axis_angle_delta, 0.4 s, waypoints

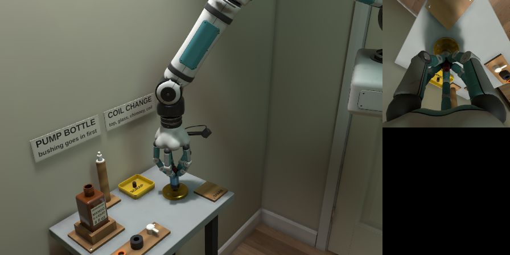R 604 223 83, 0 0 -100, 45 89 0, 21, tips 0 -18 146, 18 -6 147, 11 15 146, -11 15 146, -18 -6 146. Camera 169 1004 641, 39 -82 -43, -91 -42 -3

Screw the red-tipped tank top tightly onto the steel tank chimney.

position: 0.0 0.0 -0.1; rotation: 0.00 0.00 -1.00 49.3; gripper: 0.7; thumb: 0.0 0.8 -0.5; index: -1.3 0.4 -0.6; middle: -0.8 -0.9 -0.6; ring: 0.8 -0.9 -0.5; little: 1.2 0.2 -0.6
